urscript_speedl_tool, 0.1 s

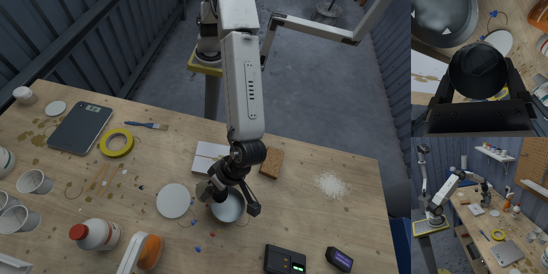R 33 531 140, -32 93 -15, -68 -34 -65, 63. Camera 663, 2 87 50, 100 -2 0

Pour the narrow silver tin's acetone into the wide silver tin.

speedl(in_tool([0.021, -0.002, -0.002, -0.04, -0.07, -0.01]), a=5)
rq_move(49)
